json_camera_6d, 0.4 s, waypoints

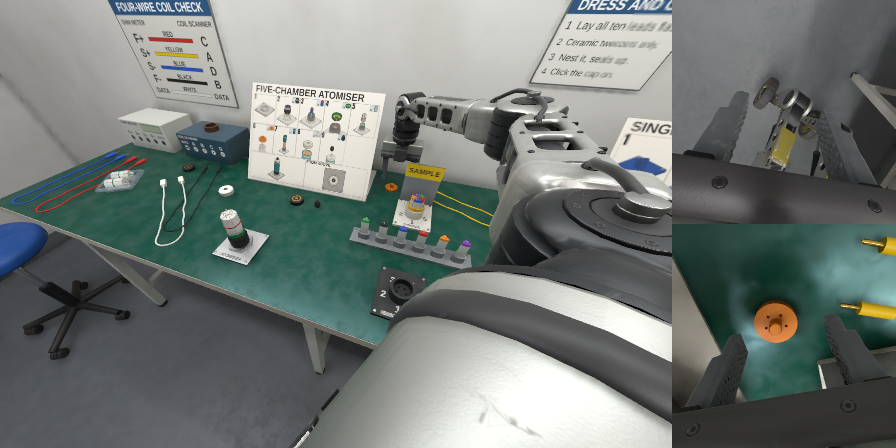R 191 -149 714, 0 72 70, 94 23 -24, 65. L -442 234 82, 1 72 69, 35 -65 67, 57. Base. Head -44 44. Camera 436, 0 -72 -70
{"right": {"position": [0.191, -0.149, 0.714], "rotation": [0.335, -0.658, 0.675, 0.942, 0.232, -0.242], "gripper": 0.065}, "left": {"position": [-0.442, 0.234, 0.082], "rotation": [-0.935, -0.242, 0.259, 0.354, -0.650, 0.673], "gripper": 0.057}, "base": [0.000, 0.000, 0.000], "head": [-0.770, 0.769]}

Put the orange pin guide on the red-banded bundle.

{"right": {"position": [0.187, -0.127, 0.736], "rotation": [0.343, -0.655, 0.673, 0.939, 0.237, -0.249], "gripper": 0.065}, "left": {"position": [-0.442, 0.234, 0.082], "rotation": [-0.935, -0.242, 0.259, 0.354, -0.650, 0.673], "gripper": 0.057}, "base": [0.000, 0.000, 0.000], "head": [-0.767, 0.769]}
